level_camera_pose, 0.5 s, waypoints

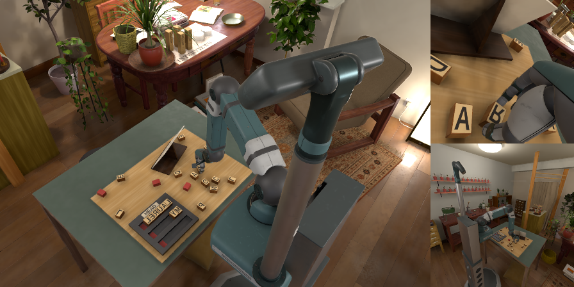R -42 1211 1015, -7 100 -3, -34 0 94, 19, tips 15 23 124, 15 69 126, 7 44 74. Base. Camera 1247, 2 72 70, 100 -3 0
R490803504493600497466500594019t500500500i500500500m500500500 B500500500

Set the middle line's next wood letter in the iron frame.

R490803504469595500496499600003t500506499i500496499m500500496
